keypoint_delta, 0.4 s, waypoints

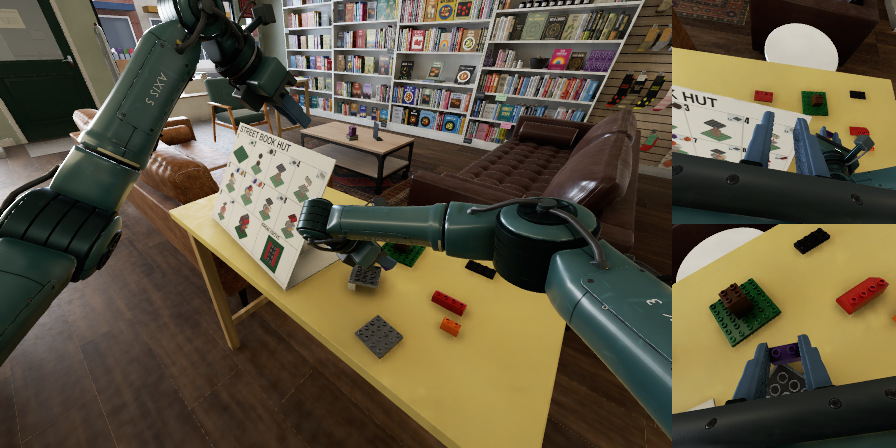R 107 387 455, 66 67 33, 45 0 -89, 30. L -69 113 524, 52 71 49, 68 1 -73, 22. Base. Camera 455, 0 55 84, 100 0 0

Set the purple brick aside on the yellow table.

R575522483502502486478502542 L501501500499500500499500500 B500500500
